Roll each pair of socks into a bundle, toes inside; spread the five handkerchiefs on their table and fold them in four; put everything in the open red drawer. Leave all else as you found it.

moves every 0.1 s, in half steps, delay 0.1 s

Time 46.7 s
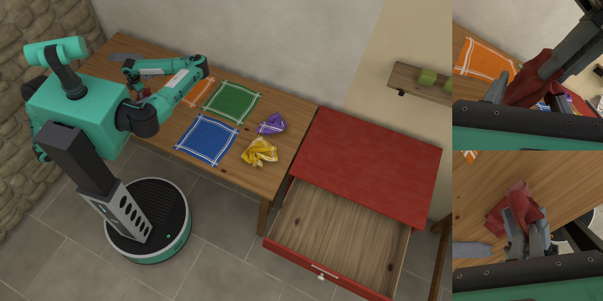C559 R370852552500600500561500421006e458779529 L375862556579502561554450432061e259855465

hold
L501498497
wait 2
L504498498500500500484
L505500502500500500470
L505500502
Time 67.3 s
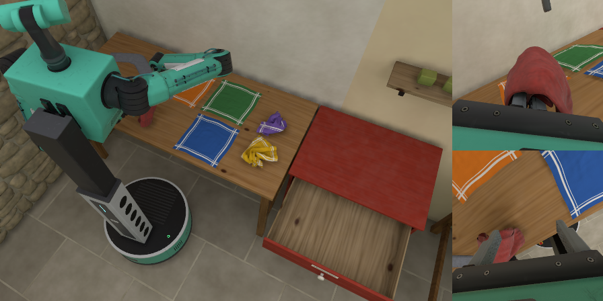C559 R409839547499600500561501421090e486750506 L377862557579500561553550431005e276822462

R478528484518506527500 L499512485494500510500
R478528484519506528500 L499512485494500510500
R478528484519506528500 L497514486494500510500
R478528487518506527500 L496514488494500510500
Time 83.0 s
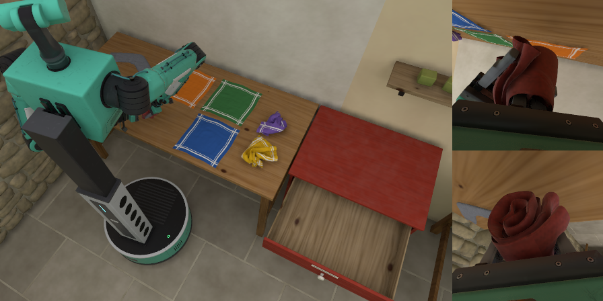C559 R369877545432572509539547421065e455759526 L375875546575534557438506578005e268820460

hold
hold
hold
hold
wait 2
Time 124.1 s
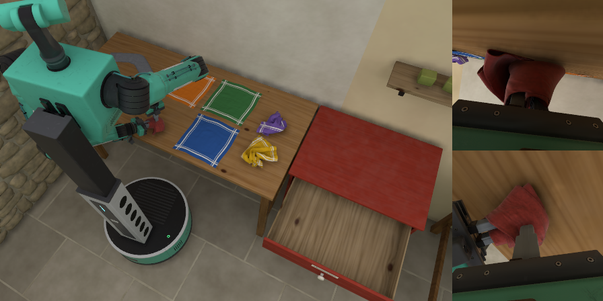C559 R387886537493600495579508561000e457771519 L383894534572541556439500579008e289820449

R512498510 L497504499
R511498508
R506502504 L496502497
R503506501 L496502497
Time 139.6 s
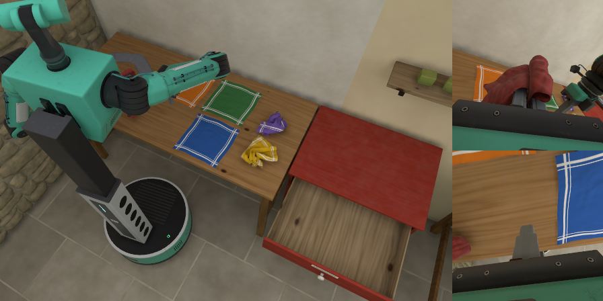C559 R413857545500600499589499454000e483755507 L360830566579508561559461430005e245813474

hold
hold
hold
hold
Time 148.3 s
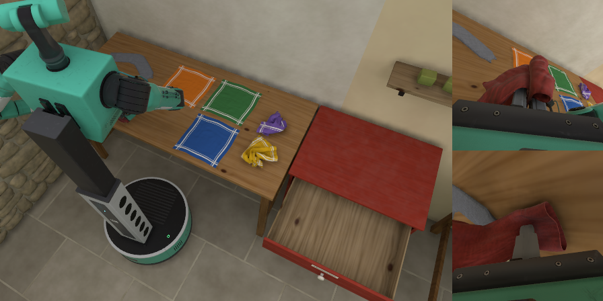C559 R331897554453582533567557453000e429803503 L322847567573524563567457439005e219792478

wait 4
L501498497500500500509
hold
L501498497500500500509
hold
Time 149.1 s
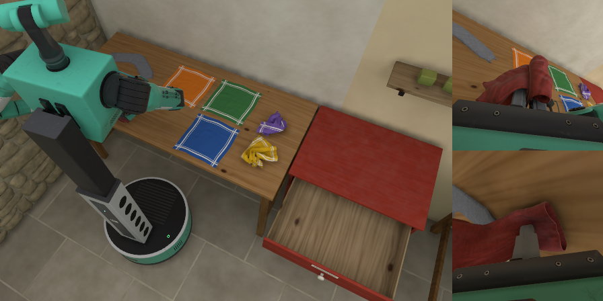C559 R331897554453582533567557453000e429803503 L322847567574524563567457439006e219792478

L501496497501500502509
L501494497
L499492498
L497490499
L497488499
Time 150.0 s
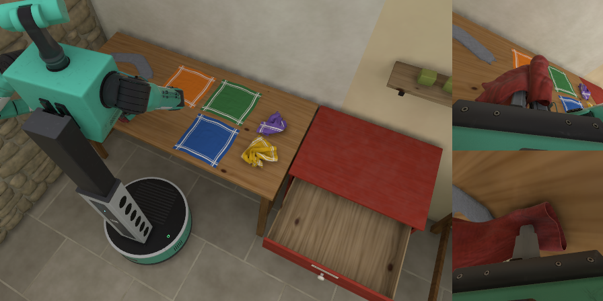C559 R330897554453582533567557453000e429803503 L322844567573524563567458439006e218791477

L497480499
hold
L499492498
hold
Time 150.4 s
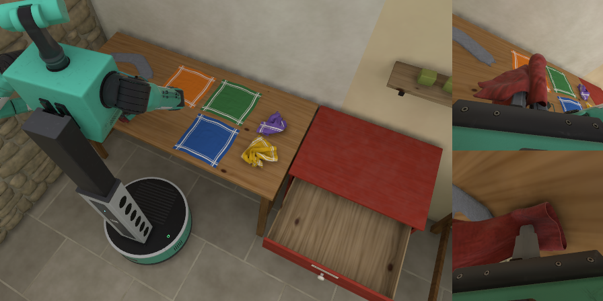C559 R330897554453582533567558453000e429803503 L321841568573524563567458439006e217790477

hold
hold
hold
hold
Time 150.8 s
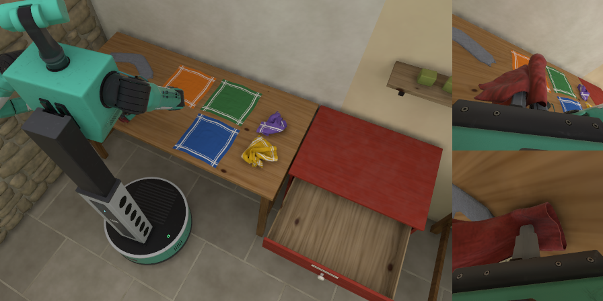C559 R330897554453582533567558453000e429803503 L321841568573524563567458439006e217789477

hold
hold
L499492498
L499488498
L499486498
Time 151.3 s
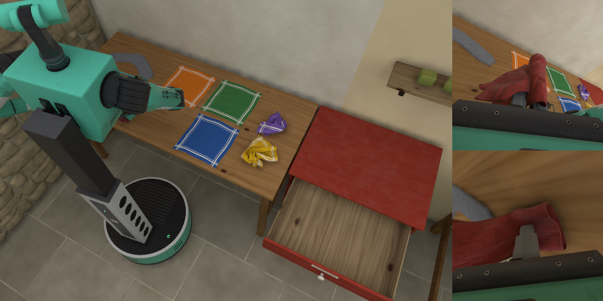C559 R330897554453582533567558453000e429803503 L321840568573524564567458439006e217789477

L497484499
L497484499500500500509
L499486498
L499484498
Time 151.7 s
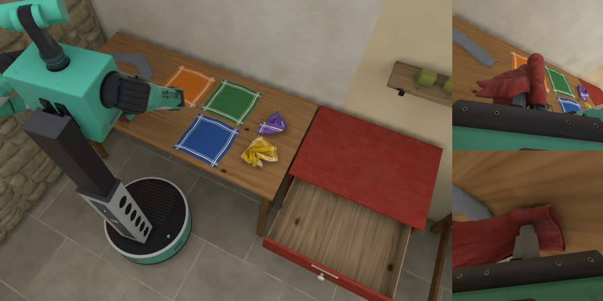C559 R330897554453582533567558453000e429803503 L320838568573525563567458439007e216788476

L497484499
L497484499
L499486498
hold
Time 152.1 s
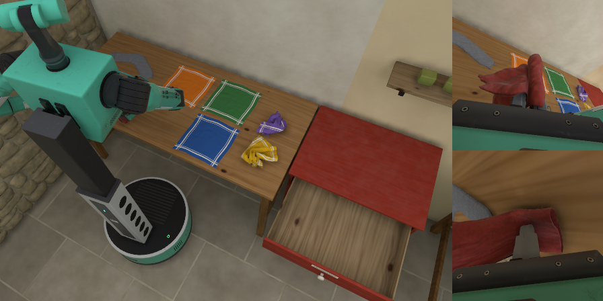C559 R330897554453582533567558453000e429803503 L319836568573525563567458439007e215787476

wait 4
L501496497
hold
hold
hold
R503506496
R503508496
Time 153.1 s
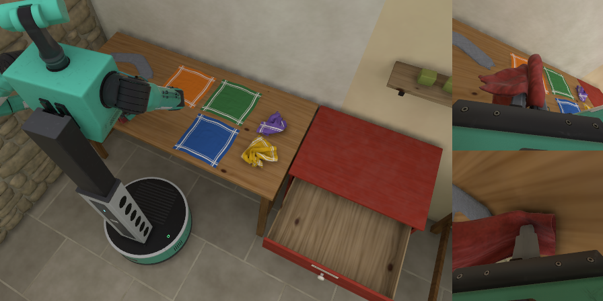C559 R330897554453582533567558453000e429803503 L319835568573525563567458439007e215787476

hold
hold
L499492498500500500509
L497488499
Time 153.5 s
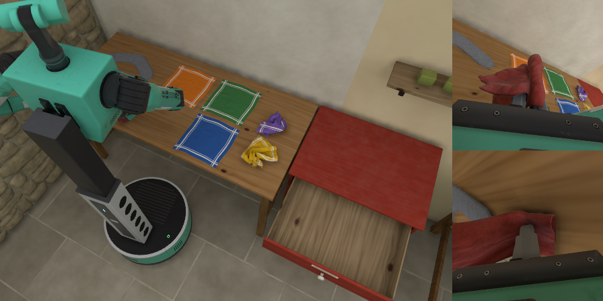C559 R330897554453582533567558453000e428803503 L319835568573525563567458439007e215787476

L497486499
L499484498
L499484498
L499484498502500499509
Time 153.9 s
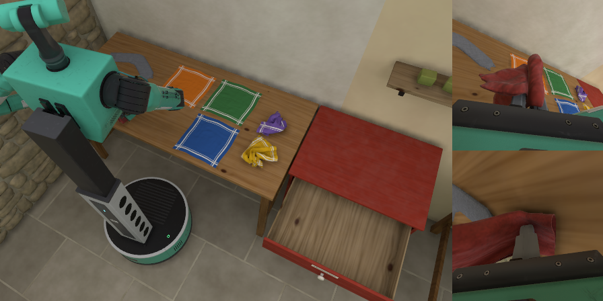C559 R330897554453582534567558453000e429803503 L319832568573525563567458439007e214786475

L498486501
L498486501500500500500
L497486499
L498486496
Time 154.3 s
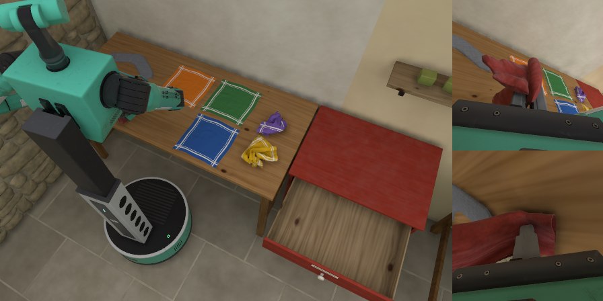C559 R330897554453582534567558453000e429803503 L318830569573525563567458439007e214785475

hold
hold
hold
hold
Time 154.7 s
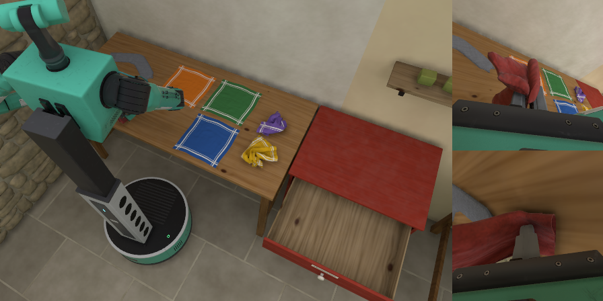C559 R330897554453582534567558453000e429803503 L318829569573525563567457439007e213784475

hold
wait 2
L498500496491500509500
L495502494485500519500
L494504492482500523500
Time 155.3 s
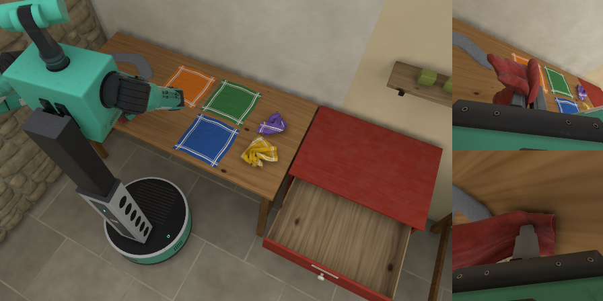C559 R330897554453582533567558453000e429803503 L317830569572531562569458441007e213785474

L495504491481500521500
L494500492488500513500
L495496494
L495492496
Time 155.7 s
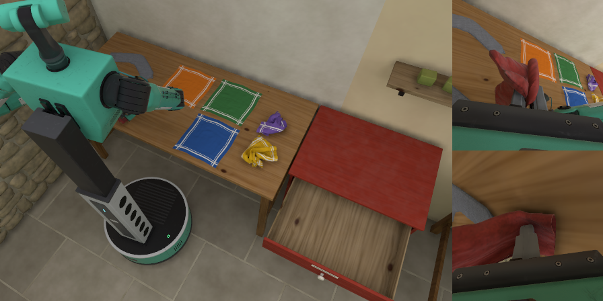C559 R330897554453582533567558453000e428803503 L316830567567545558574461445007e215786471

L495490496
L495488496
L496484497
L496482497
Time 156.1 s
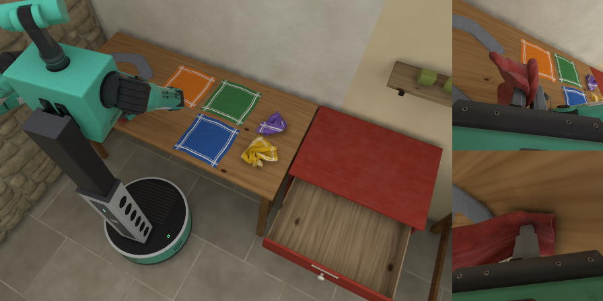C559 R330897554453582533567558453000e428803503 L315829567567545558574461445007e214785470

L496484497
hold
hold
L501496497
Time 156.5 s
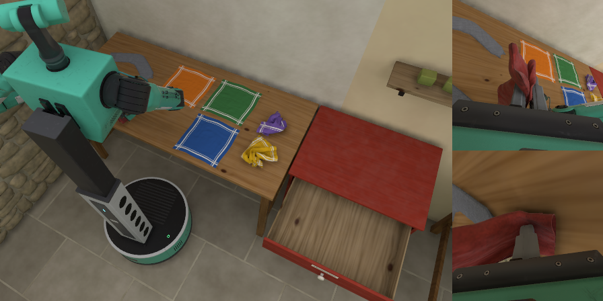C559 R330897554453582534567558453000e428803503 L314827567567545558574461445007e213783470

hold
hold
hold
hold
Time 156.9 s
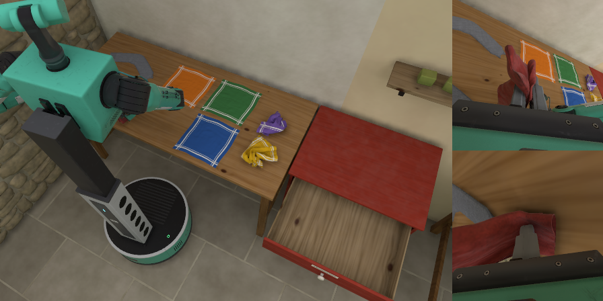C559 R330897554453582533567558453000e428803503 L314827567567545558574461445007e213784470

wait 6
L501496497500500500490
hold
hold
hold
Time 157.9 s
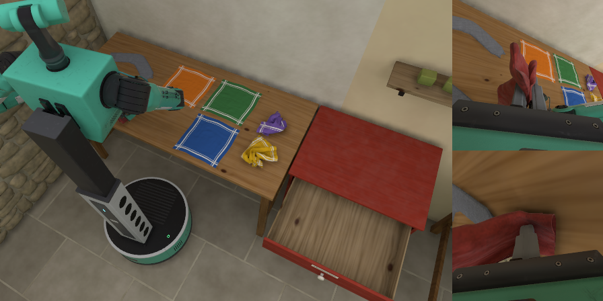C559 R330897554453582533567558453000e428803503 L314827567567545558574461445005e213784470

L503494501504500495500
L508492503509500491500
L514494506510500488500
L521496510512500487500
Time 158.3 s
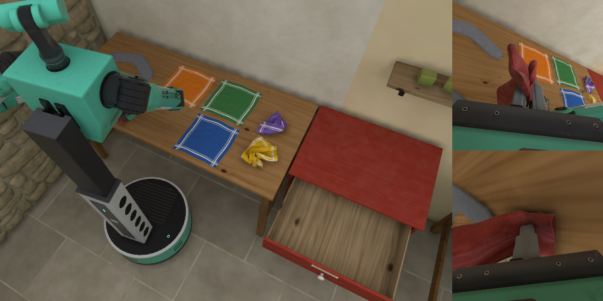C559 R330897554453582534567558453000e428803503 L315827568569542559573460444005e213784471

L528496515512500487500
L533496517510500488500
L537498519510500488500
L542500521512500487500
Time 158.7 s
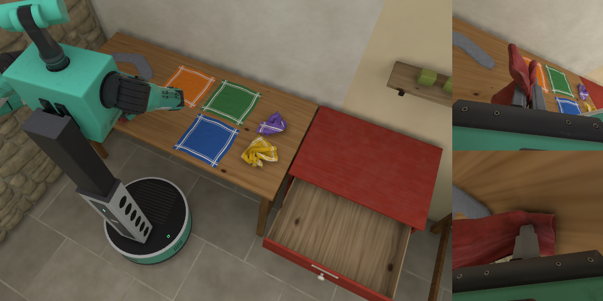C559 R330897554453582534567558453000e429803503 L320827571572532562569458441005e216788474

L547500526512500487500
L547500526510500488500
L530498514507500492500
L511496503
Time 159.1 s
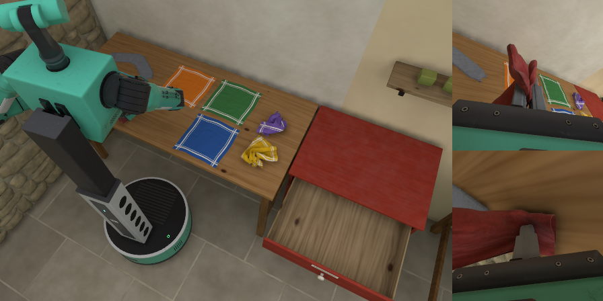C559 R330897554453582534567558453000e429803503 L330828577574520564565457438005e223797480

hold
hold
hold
hold
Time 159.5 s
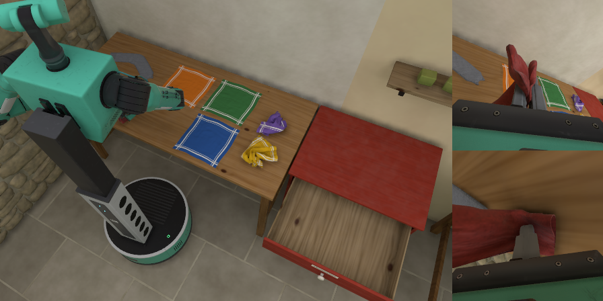C559 R330897554453582534566558453000e429804503 L331828578574518564565457437005e224798481

hold
L502500499471494474500
L502506499442486449500
L503508501431484441500
L504508500431486441500
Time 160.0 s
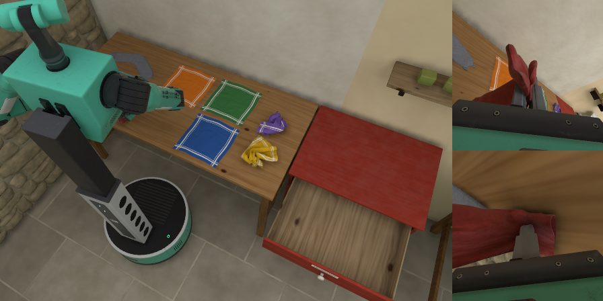C559 R330897554453582534566558453000e429804503 L332829578574518565558434452005e225798481

R502508495 L503508501431486441500
L503508501431484441500
L504510500431484443500
L504514500431484443500
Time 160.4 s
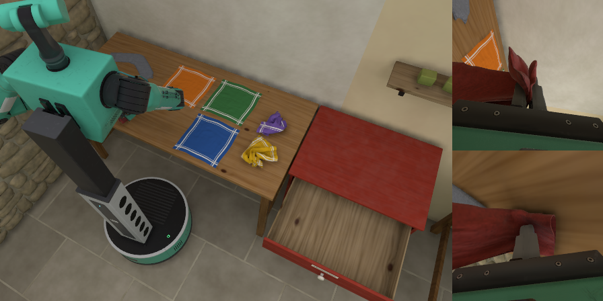C559 R330897554453582534567558453000e428804503 L332832578574519564517402510005e224798483

L504514500431482441500e481478546
L503514501430482442500e479472556
L503516501431482443500e488482542
L504516500431482443500e496494527
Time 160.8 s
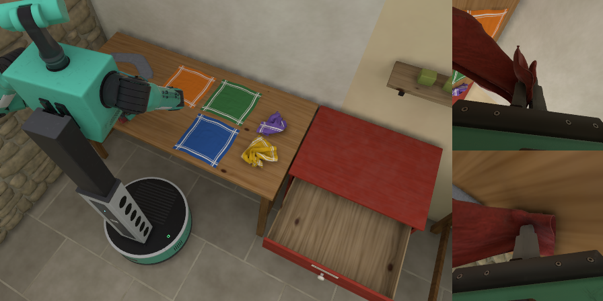C559 R330897554453582534567558453000e428803503 L332835578574521564478418552005e222795489

L506514499431482443500e501498520
L504514500431482443500e502500517
L504516500431480443500e503500514
L504516498430480442500e504502512
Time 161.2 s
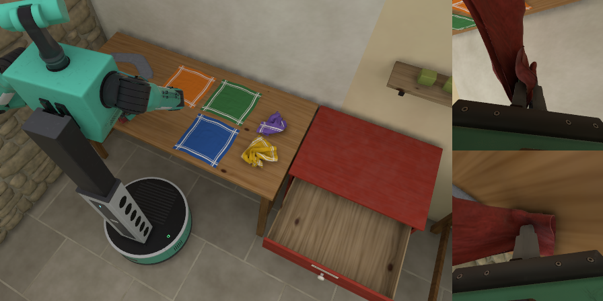C559 R330897554453582534567558453000e428803503 L333839579574523563443471577005e221794494

L504516498430478442500e505502509
L503516501431478443500
L503516501431478443500
L502516499431478443500
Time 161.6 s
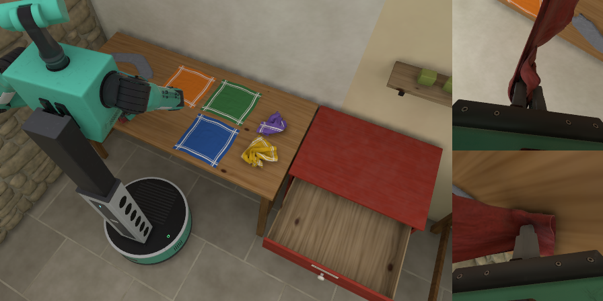C559 R330897554453582534567558453000e428803503 L333844579573525563433544560005e222794496

L502516499431476443500
L502516499431476443500
L504516498430476442500
L502516499430476442500
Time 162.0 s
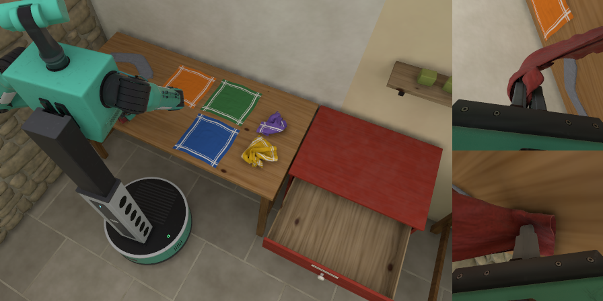C559 R330897554453582534567558453000e428803503 L333848579573527563455589513005e223795497

L502516499431476443500
L501518497429474444500
L501516497430474446500
L501514497435476448500
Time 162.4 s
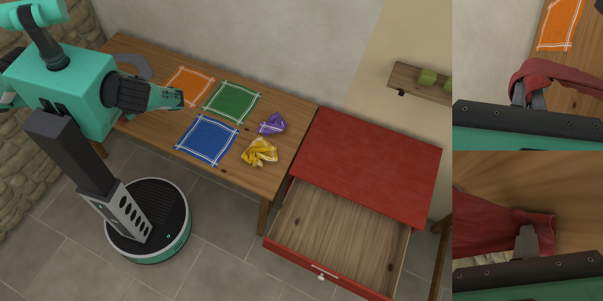C559 R330897554453582534567558453000e428803503 L333853579572530562498591458005e224795499

L502508499460484466500
hold
hold
hold
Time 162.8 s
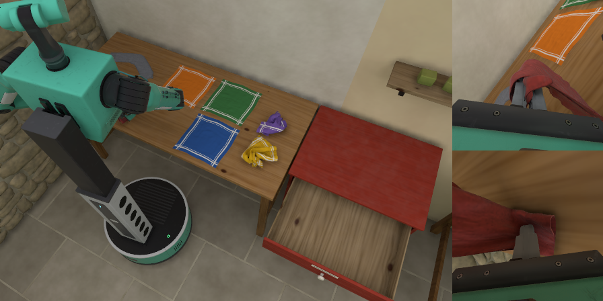C559 R330897554453582534567558453000e428803503 L334855579572531562519577439005e225797498

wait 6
L505506504470488477500
L508516507441476454500
L510520511432470445500
L510522511432470445500
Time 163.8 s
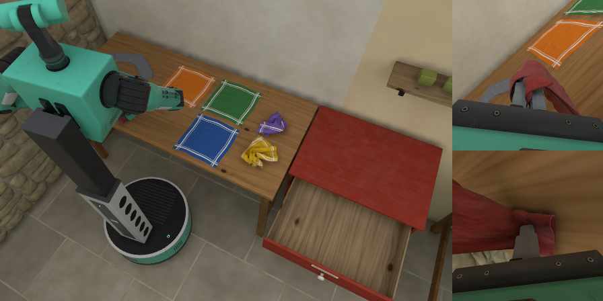C559 R330897554453582534567558453000e428803503 L334856580571533562537558427005e227798498

L507522510432470445500
L506522508432468445500
L505520504433468444500
L499520503434468446500
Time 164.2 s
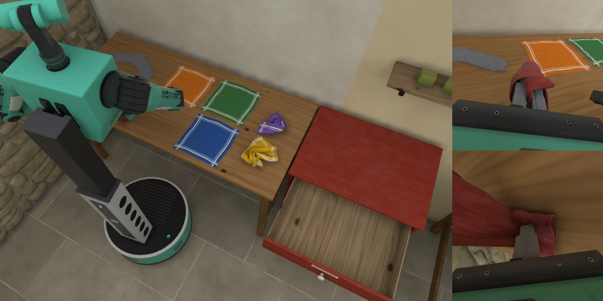C559 R330897554453582534567558453000e428803503 L336862582571535561567496426005e234805492

L497518499432468447500
L498516501432468447500
L498520501432466447500
L497520499432466447500
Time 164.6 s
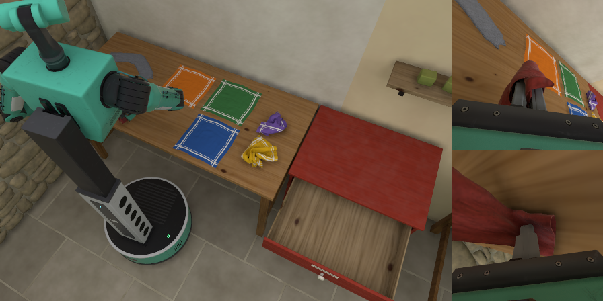C559 R330897554453582534567558453000e428803503 L335866583570538561568437461005e235806493

L496518497433466449500
L496518497433464449500
L497518499433464449500
L497520499433464449500
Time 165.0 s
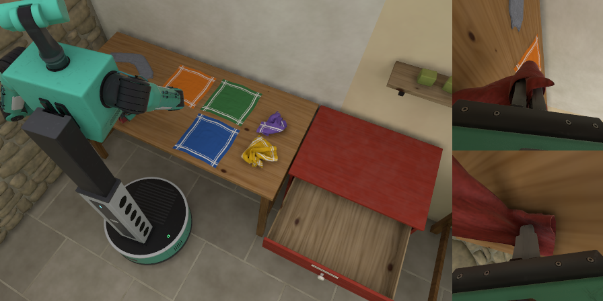C559 R330897554453582534567558453000e428803503 L334871583569541560539410517005e236806494

L496520497433462449500
L495520496433460449500
L495520496434460451500
L496518497441464454500
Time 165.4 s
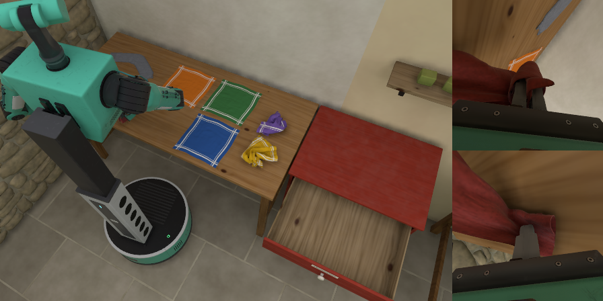C559 R330897554453582534567558453000e428803503 L334875583568544559499420561005e236806495

L499510498463478472500
L501502497486492489500
hold
hold
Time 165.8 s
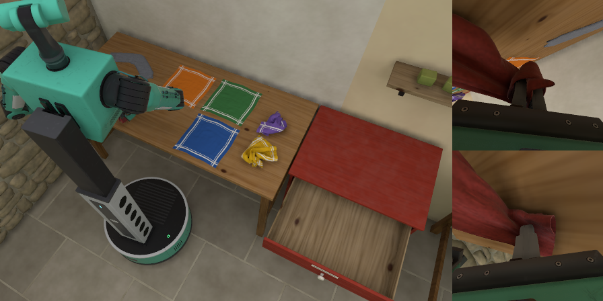C559 R330897554453582534567558453000e428803503 L333879583568546557465451580005e236806497

hold
hold
hold
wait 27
R507496492
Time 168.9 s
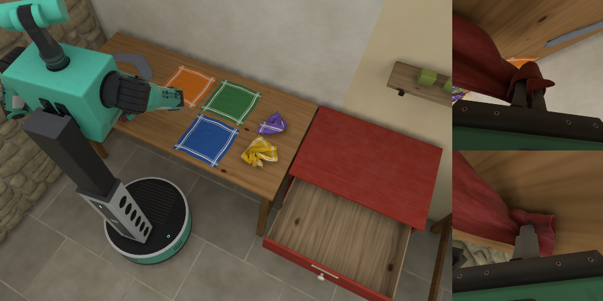C559 R330897554453582534567558453000e428803503 L333879582568546557466451580005e236806497

R511484490
R512474489
R515470490500500500511
R518470491502502504500
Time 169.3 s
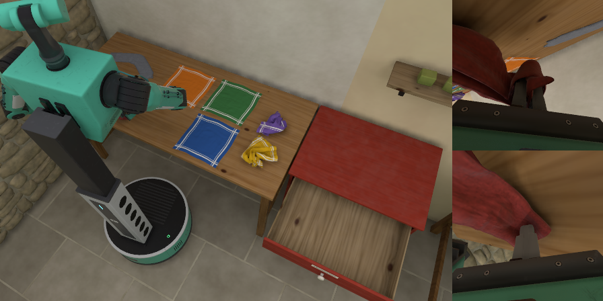C559 R332895553453582533567557453000e432803503 L333878583568546558465451580005e236806497

R520470492505504506514
R523470493506506508500 L503488496503500496500
R528470493506506508511 L505476493506500495500
R532470493506506508500e542518451 L511462490505500493500
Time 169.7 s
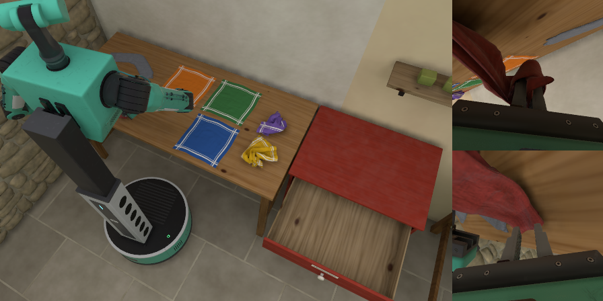C559 R337887551451579538563562452031e440803499 L333877583568544558465450579005e236806496

R537470493508506507511e540532424 L516452487505500493500
R544470493509506509500e537536409 L517452485507500492500
R548472493509506509511e535526415 L519456484507500492500
R555472494508506507500e538514429 L523464484505498493500
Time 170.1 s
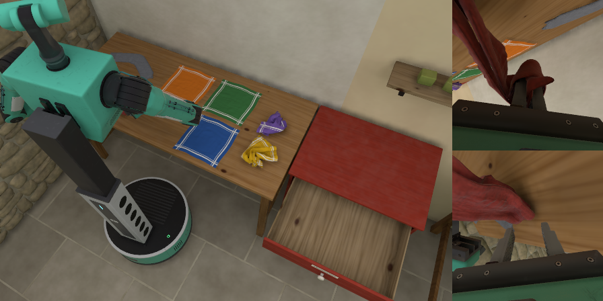C559 R346881550448573544557568453053e449809484 L336868580571538560462449577005e236806491

R556470496506506508512e541504441 L526470485505498493500
R560470494506506508500e542498442 L529474483506500495500
R564472494506508508511e540498437 L533476481504500495500
R569472494508508507500e538498433 L539478475504500494500
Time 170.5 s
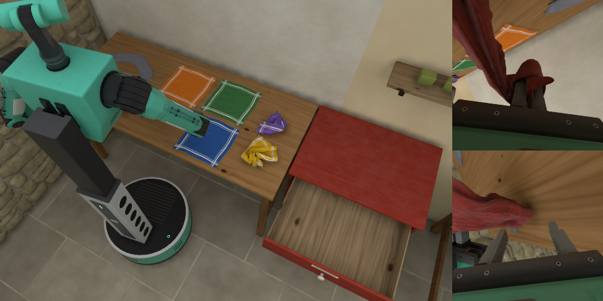C559 R359875549447568550551573454076e458810470 L342861577572532561460447575005e238809486

R572470492509506509511e538494433 L542480472504500494500
R577470492507506510500e537490432 L545480470506500495500
R582472494506506508511e533488434 L550482470506500495500
R585472495508506507500e537480441 L553488471504500494500
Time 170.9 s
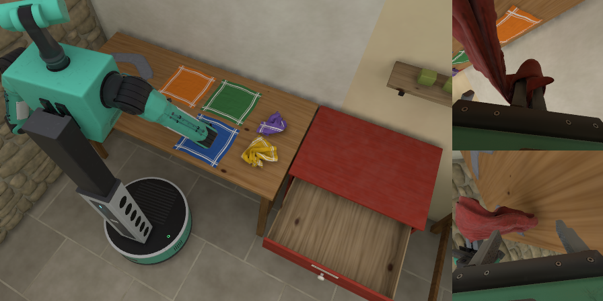C559 R375869548445562556544578456098e467809455 L352857571573527562458446573005e244812480

R580474495508506507500e546470458 L551492472504500494500
R550484497e533476481 L530494480
R517494498e512490496 L510496493
R497498499e501498502 L497498499
